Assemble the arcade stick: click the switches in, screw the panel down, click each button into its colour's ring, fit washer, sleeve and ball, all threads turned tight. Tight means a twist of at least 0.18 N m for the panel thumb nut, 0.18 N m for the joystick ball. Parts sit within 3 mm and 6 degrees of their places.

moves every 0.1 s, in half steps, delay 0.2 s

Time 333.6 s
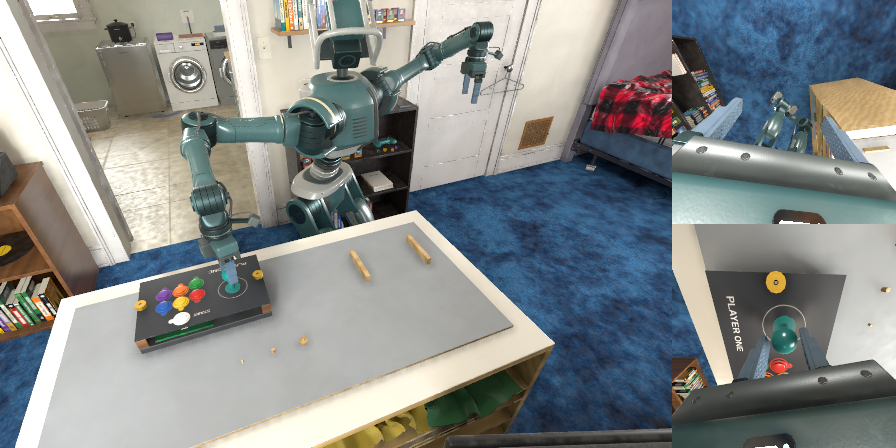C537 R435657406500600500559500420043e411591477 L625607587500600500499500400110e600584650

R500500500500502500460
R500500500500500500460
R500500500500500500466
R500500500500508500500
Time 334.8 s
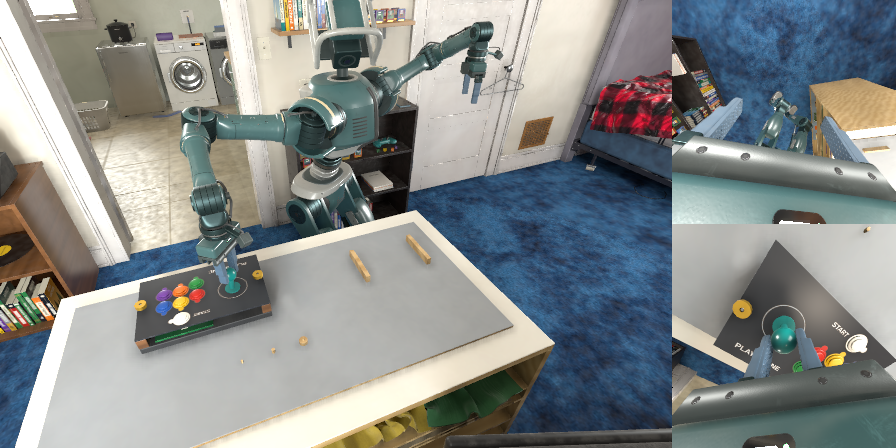C537 R435657406500600499461499408033e411588477 L625607587500600500499500400110e600584650

R500500500502616498500
R500500500502616498500e504486499
R500500500500616498500
R500500500501616496500
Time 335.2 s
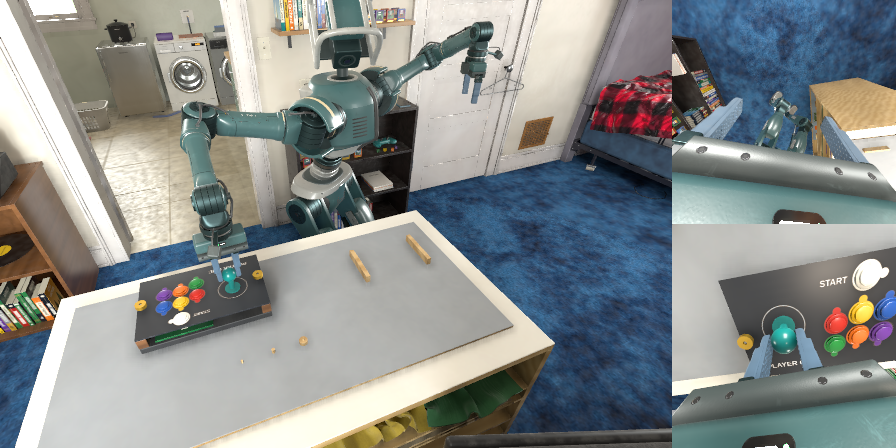C537 R435657406499600500405499468033e412584476 L625607587500600500499500400110e600584650

R500500500501616496500e504486499
R500500500500616498500
R500500500498616498500e504486501
R500500500498616498500
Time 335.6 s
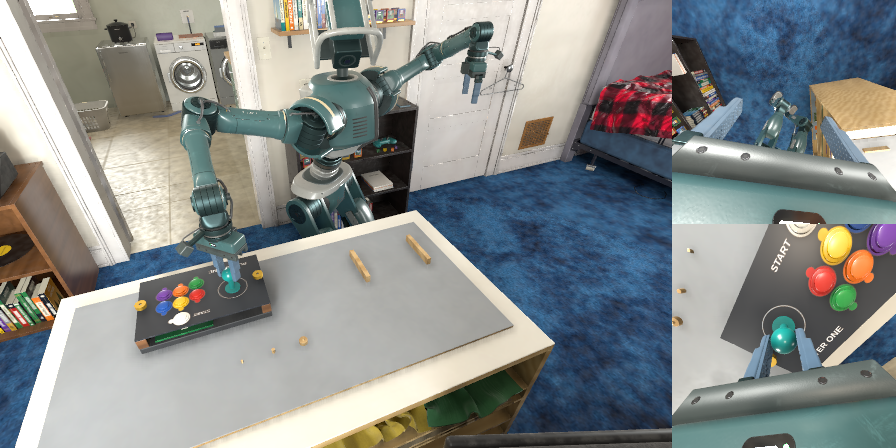C537 R435657406499600500413499549033e414581475 L625607587500600500499500400110e600584650

R500500500498616498500
R500500500498612498500e508482499
R500500500498596498500
R500500500498578500500
